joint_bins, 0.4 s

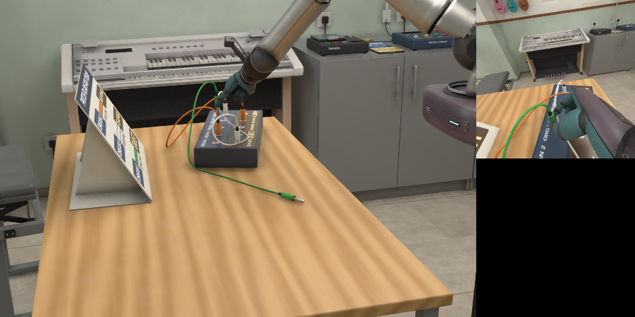R joints 34 58 -13 80 78 -15 7, 554 -514 140, 63 -23 -74, -38 -93 -4, 1, tips 15 36 124, 16 57 126, 7 45 63, -10 43 56, -22 42 51. Torso joints 761. Base. Camera 872 1288 615, -19 -92 -34, -98 21 -3

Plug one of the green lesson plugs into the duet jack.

130 134 131 126 113 125 144 0 127 120 133 126 136 134 128 128 128 128 128 128 128 128 128 128 128 128 128
